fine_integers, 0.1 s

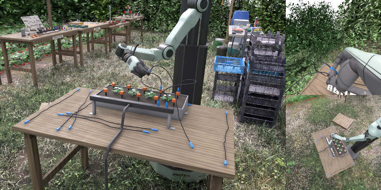R 586 -266 1071, 7 85 -53, 100 -4 7, 0, tips 25 44 128, 25 67 130, 8 54 76, -13 51 68. Base. Camera 1976 -141 1507, -92 -11 -38, -13 99 3
58633,-26565,107102,-16263,-16312,-9824,0,2478,4358,12798,2465,6675,13038,788,5352,7597,-1337,5124,6768,0,0,0

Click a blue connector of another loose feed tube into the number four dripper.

56879,-26109,104166,-14809,-16619,-9361,57,2760,6388,11821,3061,4378,11155,786,5355,7591,-1339,5121,6762,1,0,2
